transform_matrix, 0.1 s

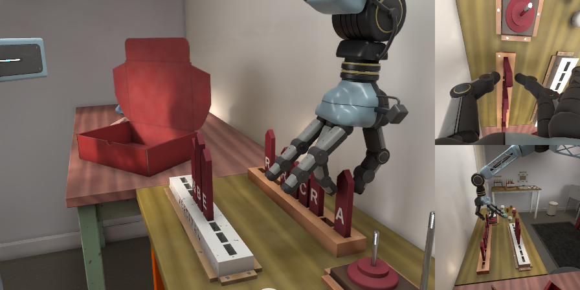R 765 387 123, -5 -6 -100, -63 -77 8, 30, tips 0 -28 176, 30 125 157, 0 26 178, -30 125 157. Base. Camera 933 -273 385, -52 80 -28, 84 54 -3
matrix: 0.772 -0.634 -0.049 0.765 -0.636 -0.769 -0.064 0.387 0.003 0.081 -0.997 0.123; gripper: 0.030; thumb: 0.000 -0.028 0.176; index: 0.030 0.125 0.157; middle: 0.000 0.026 0.178; ring: -0.030 0.125 0.157
base: 0.000 0.000 0.000

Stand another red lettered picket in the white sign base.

matrix: 0.772 -0.634 -0.049 0.767 -0.635 -0.769 -0.066 0.385 0.004 0.082 -0.997 0.123; gripper: 0.031; thumb: 0.000 -0.028 0.175; middle: 0.000 0.027 0.178; ring: -0.030 0.124 0.158
